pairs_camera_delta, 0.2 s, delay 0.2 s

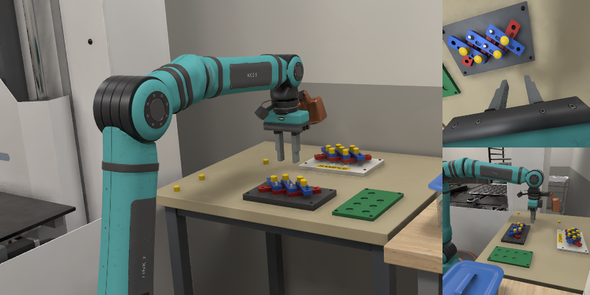R 174 24 1720, 8 97 25, -80 -8 59, 34. Camera 549, -8 -96 -25

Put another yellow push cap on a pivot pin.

position x=-26 y=-28 z=+118 rotation rx=+0.4 ry=-0.1 rz=+0.1
